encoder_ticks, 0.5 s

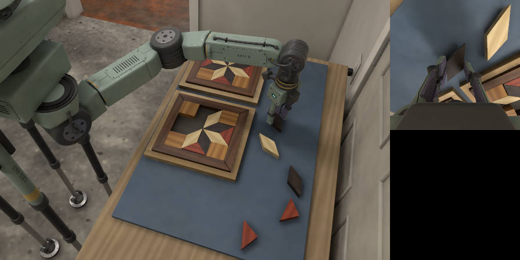R joints -64 97 84 68 -94 -98 31, 771 312 54, 0 0 -100, -58 -82 0, 38. Torso joints 610. Base. Camera 735 -426 878, -19 58 -79, 95 31 0
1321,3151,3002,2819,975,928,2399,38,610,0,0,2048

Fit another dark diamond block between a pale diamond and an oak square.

1256,3188,2977,2916,931,906,2378,35,609,0,0,2048
